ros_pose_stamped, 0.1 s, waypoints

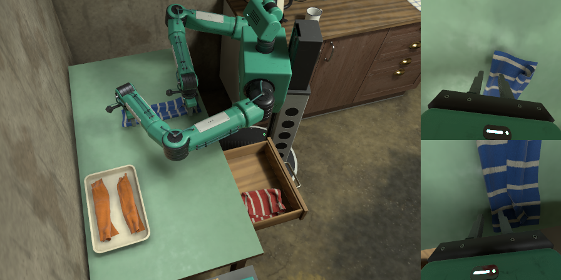R 391 96 836, 2 -6 -100, 34 -94 7, 34. L 655 176 835, 1 -7 -100, 34 -94 7, 34. Base. Camera 278 1251 2139, 0 -60 -80, -100 -3 2
right_pose: {position: {x: 0.3910, y: 0.0957, z: 0.8360}, orientation: {x: 0.985, y: 0.171, z: 0.006, w: 0.032}}
right_gripper: {position: 0.0338}
left_pose: {position: {x: 0.6548, y: 0.1763, z: 0.8354}, orientation: {x: 0.984, y: 0.173, z: 0.001, w: 0.035}}
left_gripper: {position: 0.0344}
base: {forward: 0.0000, left: 0.0000, turn_left: 0.000}

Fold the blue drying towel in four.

right_pose: {position: {x: 0.3911, y: 0.0893, z: 0.8225}, orientation: {x: 0.985, y: 0.171, z: 0.006, w: 0.033}}
left_pose: {position: {x: 0.6564, y: 0.1704, z: 0.8219}, orientation: {x: 0.987, y: 0.158, z: 0.000, w: 0.036}}
base: {forward: 0.0001, left: 0.0000, turn_left: -0.001}
